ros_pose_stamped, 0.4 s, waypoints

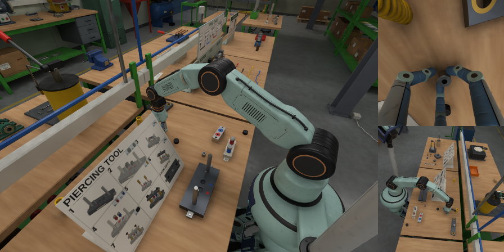R 617 -163 15, 1 0 -100, -78 -62 0, 26, tips 0 -20 145, 19 9 146, -20 9 146. Base. Camera 212 471 704, 26 -71 -66, -93 -37 4
pose: {position: {x: 0.6166, y: -0.1629, z: 0.0148}, orientation: {x: -0.901, y: 0.434, z: -0.004, w: 0.000}}
gripper: {position: 0.0260}
thumb: {thumb_x: 0.0000, thumb_y: -0.0199, thumb_z: 0.1455}
index: {index_x: 0.0191, index_y: 0.0091, index_z: 0.1460}
middle: {middle_x: -0.0199, middle_y: 0.0094, middle_z: 0.1460}
base: {forward: 0.0000, left: 0.0000, turn_left: 0.000}

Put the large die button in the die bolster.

pose: {position: {x: 0.6196, y: -0.1602, z: 0.0151}, orientation: {x: -0.901, y: 0.434, z: -0.004, w: 0.000}}
gripper: {position: 0.0403}
thumb: {thumb_x: 0.0000, thumb_y: -0.0268, thumb_z: 0.1465}
index: {index_x: 0.0242, index_y: 0.0143, index_z: 0.1468}
middle: {middle_x: -0.0242, middle_y: 0.0157, middle_z: 0.1465}
base: {forward: -0.0001, left: 0.0000, turn_left: 0.000}
